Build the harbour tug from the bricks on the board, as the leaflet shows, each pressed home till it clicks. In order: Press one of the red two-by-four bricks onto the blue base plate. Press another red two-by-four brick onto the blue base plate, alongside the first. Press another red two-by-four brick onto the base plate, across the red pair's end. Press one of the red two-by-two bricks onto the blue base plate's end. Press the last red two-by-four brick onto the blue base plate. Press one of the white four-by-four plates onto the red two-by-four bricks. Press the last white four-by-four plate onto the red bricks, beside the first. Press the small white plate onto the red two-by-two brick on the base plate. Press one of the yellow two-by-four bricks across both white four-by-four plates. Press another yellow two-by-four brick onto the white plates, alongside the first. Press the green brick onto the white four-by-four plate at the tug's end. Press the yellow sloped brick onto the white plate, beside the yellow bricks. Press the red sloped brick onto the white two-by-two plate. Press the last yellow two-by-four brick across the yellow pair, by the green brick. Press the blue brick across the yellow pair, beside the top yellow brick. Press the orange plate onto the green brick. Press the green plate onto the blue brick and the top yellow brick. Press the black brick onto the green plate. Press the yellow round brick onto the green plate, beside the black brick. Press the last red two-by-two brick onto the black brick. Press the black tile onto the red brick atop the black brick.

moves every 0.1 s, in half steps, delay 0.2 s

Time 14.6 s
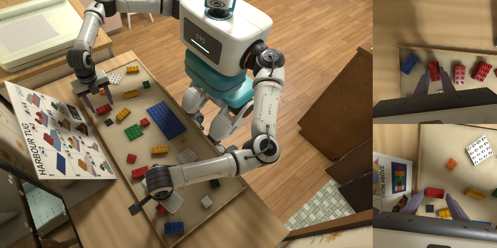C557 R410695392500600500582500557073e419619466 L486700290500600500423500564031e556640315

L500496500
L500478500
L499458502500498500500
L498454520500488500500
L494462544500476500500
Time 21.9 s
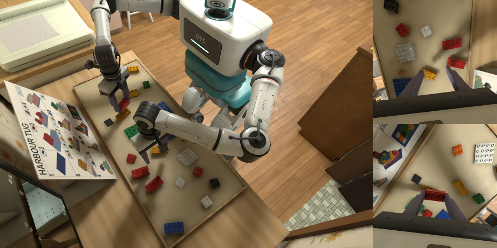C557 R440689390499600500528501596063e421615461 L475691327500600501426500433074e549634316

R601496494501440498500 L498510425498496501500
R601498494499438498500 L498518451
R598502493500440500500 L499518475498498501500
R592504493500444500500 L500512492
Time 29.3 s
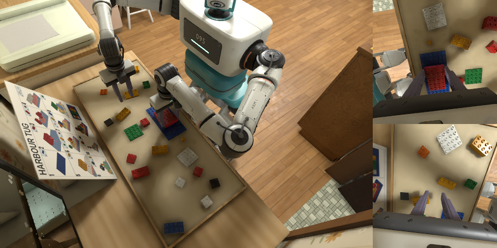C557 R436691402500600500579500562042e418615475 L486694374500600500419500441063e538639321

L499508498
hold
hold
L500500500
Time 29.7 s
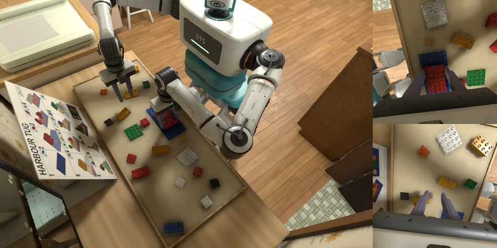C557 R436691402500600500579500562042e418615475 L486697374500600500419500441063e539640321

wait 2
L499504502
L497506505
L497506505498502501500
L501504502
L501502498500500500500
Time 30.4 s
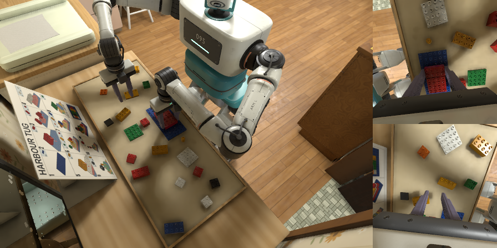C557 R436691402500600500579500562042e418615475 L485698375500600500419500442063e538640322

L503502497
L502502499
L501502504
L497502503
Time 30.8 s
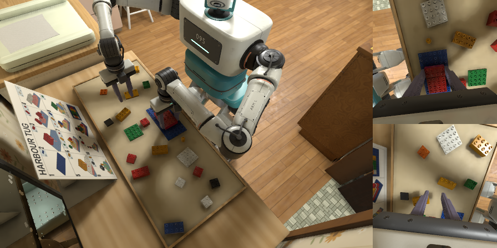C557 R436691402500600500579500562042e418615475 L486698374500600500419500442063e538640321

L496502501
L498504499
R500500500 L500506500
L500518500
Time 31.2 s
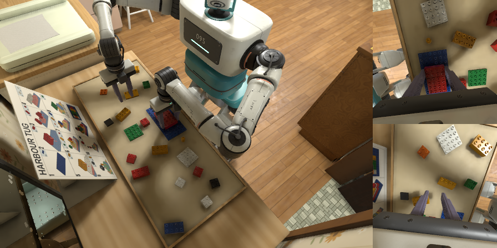C557 R436690402500600500579500562042e418615475 L486698375500600500419500441063e538640322

L500530500
L500530500
hold
L500516500
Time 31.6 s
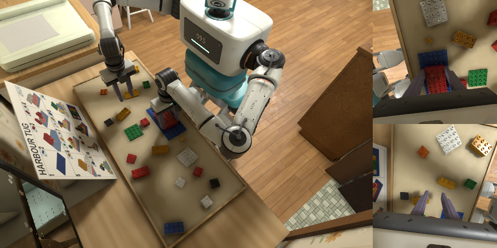C557 R436690402500600500579500562042e418615475 L486699375499600500419499441063e538641322

L500506500
L500502500
hold
hold
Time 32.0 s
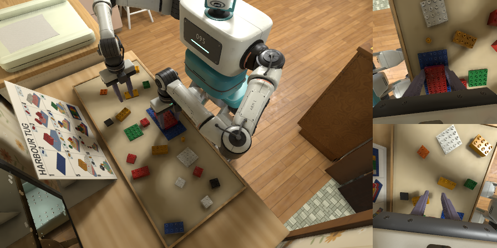C557 R436691402500600500579500562042e418615475 L486699375499600500419499441063e538641322

hold
R500500500 L500502500500500500510
hold
hold
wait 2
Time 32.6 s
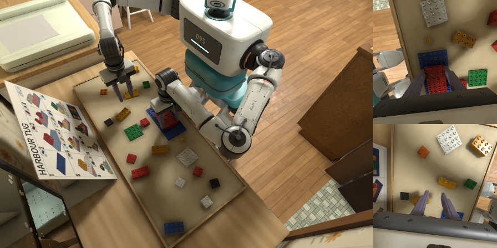C557 R436690402500600500579500562042e418615475 L486699375499600500419499441073e538641322

hold
L500498500
L500482500
L497464497
L491462484500504500500
L485470465500506500500
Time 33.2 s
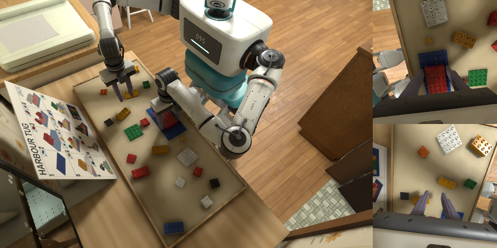C557 R436690402500600500579500562042e418615475 L486697374500600500419499441073e538640322

L475484439500508500500
L465492419500510500500
L459498408500512500500
L459500408500514500500
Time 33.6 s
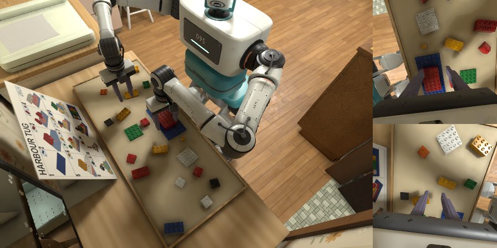C557 R436690402500600500579500562042e418615475 L482691367499600500417499445073e540637320

L459502408500512500500
R501500498 L459502406498512501500
R512500486 L459502406498512501500
R525502472 L459502408498512501500
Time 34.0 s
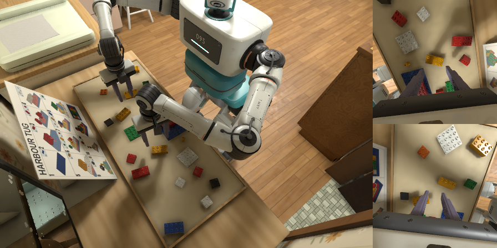C557 R436690402500600500579500562042e418615475 L473691347500600501412501453073e542635319

R540502452 L461506414499512502500
R550502439e517490426 L465510425499510502500
R559502432 L475516447496508501500
R558502430 L484518469
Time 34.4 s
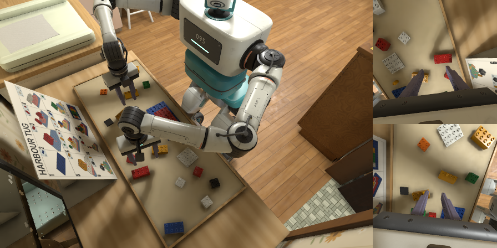C557 R443691394500600500579500562042e420614463 L464692325500600501407501462073e538634321

R554506436 L493516485498502501500
R546508446 L497510497
R535514462
R520518477
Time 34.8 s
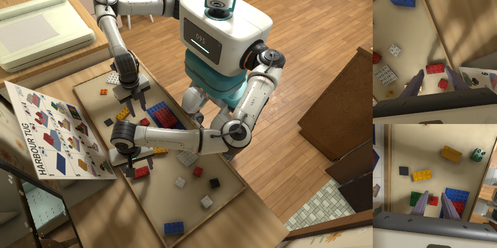C557 R455692380500600501579499562042e427615447 L461695318500600501406500465073e536634322

R507514489 L500500500
R501508496
hold
hold
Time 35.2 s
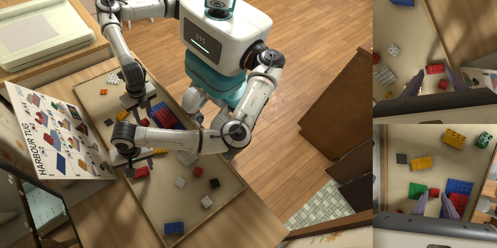C557 R459695376500600500579500562042e428616443 L461695318500600500406500465073e536634322

hold
R500506500
R502514499
R502518499
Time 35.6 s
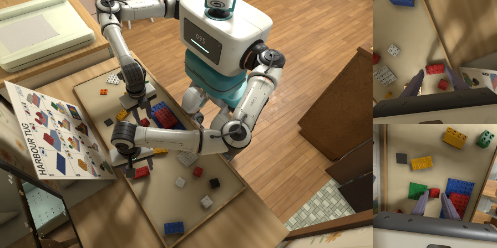C557 R459695375500600500579500562042e428617443 L461695318500600500406500465073e536634322

R500516500
R498512501
R500508500
R500504500
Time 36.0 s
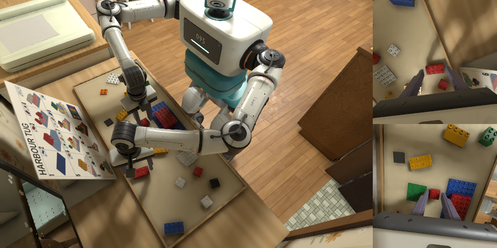C557 R459699375500600500579500562042e428618443 L461695318500600500406500465073e536634322

hold
R500500500500502500460
R500500500500502500460
R500500500500500500460
hold
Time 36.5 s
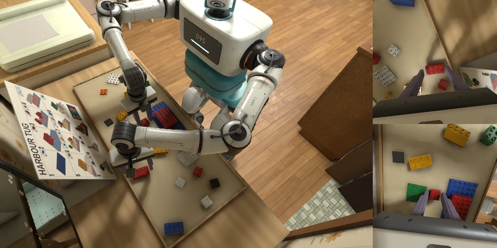C557 R459699376500600500579500561042e428619443 L461695318500600500406500465073e536634322

hold
R500500500500500500490
R500496500500500500490
R500478500500500500490
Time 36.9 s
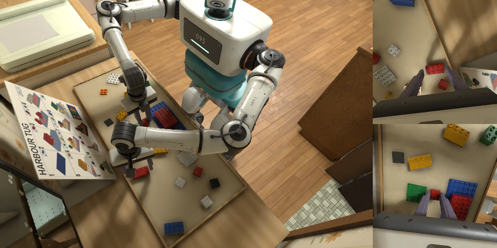C557 R459699375500600500579500561031e428619443 L461695318500600500406500465073e536634322

R504460499
R523452493
R549458489500502500500
R576470481
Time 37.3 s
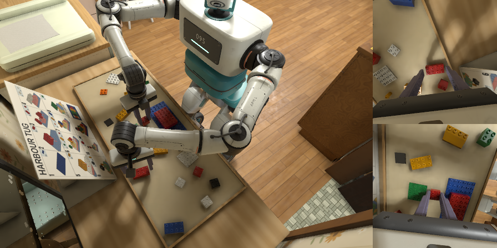C557 R459694375500600500579500561031e429615443 L461695318500600500406500465073e536634322

R596482477502502499500
R601492474500502500500
R593504476500502500500e549492448
R570518483
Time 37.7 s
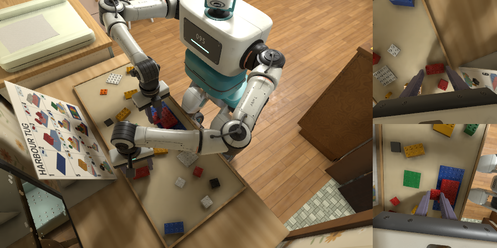C557 R477688371500600500580500560031e438612432 L461695318500600500406500465073e536634322

R545528489499502498500
R522530496
R508528498
R500520500
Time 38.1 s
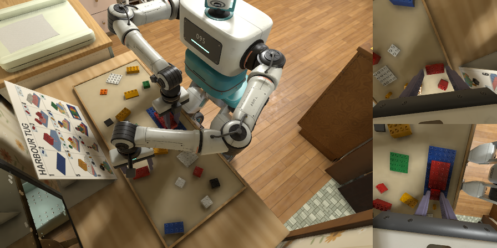C557 R491692368500600501581499559031e444614425 L461695318500600500406500465073e536634322

R498512501
hold
R500502500
hold
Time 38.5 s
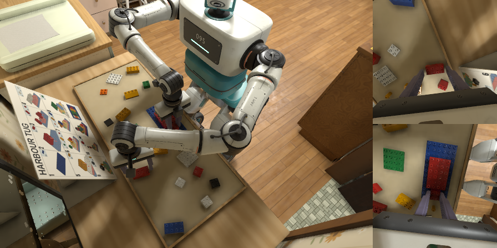C557 R491696368500600500581499559031e444615425 L461695318500600500406500465073e536634322

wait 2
R499502502 L500508500
R497504503 L500516500
R499506502 L500520500
R500506500 L500518500
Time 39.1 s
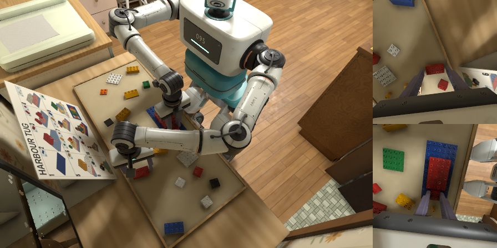C557 R491696368500600500581500559031e443615425 L461696318500600500406500465073e536635322

L500514500
R501502498 L500510500500500500460
R502502499 L500506500500500500460
R501502504 L498502501500500500460
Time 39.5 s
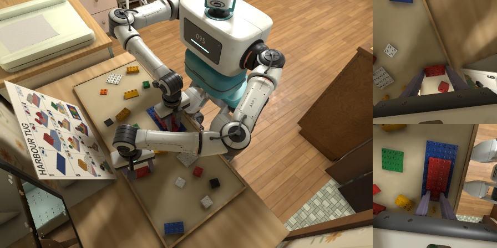C557 R491697368500600500581499559031e443616425 L461700318500600500406500465073e536636322

R499502502
R496502499500500500500 L500500500500500500490
L500500500500500500490
R498504499 L500500500500500500490
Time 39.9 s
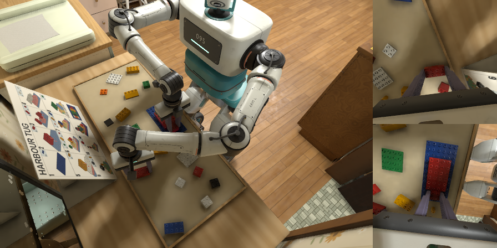C557 R491697368500600500581500559031e443616425 L461700318500600500406500465063e536637322

R500514500
R500522500
R500520500
hold
